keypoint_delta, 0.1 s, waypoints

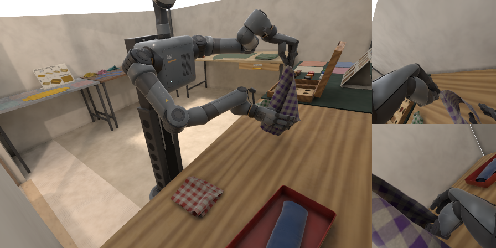R 413 411 743, 96 27 8, 8 0 -100, 37, tips 17 20 123, 26 73 124, 6 73 124, -15 73 121. L 418 191 813, 18 98 -9, -98 18 -1, 0, tips 15 -40 123, 24 -48 124, 6 -47 124, -13 -47 121. Base. Camera 1379, -5 47 88, 99 11 0

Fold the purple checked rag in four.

R500500498498500508501500499t500500500i500500500r500500500 L500500501t506474488i499515492m500506496r500500500
